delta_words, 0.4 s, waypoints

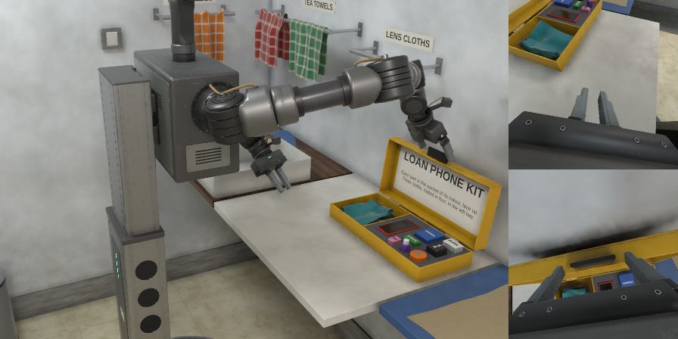R 546 593 1537, 50 83 25, 44 0 -90, 110. L 103 765 1642, 52 66 -53, -78 14 -61, 20. Base. Camera 1648, 0 39 92, 100 -1 0

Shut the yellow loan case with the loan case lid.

R right 4 down 6 away 2 tipaway 0 L left 1 away 1 tipleft 1 B500500500
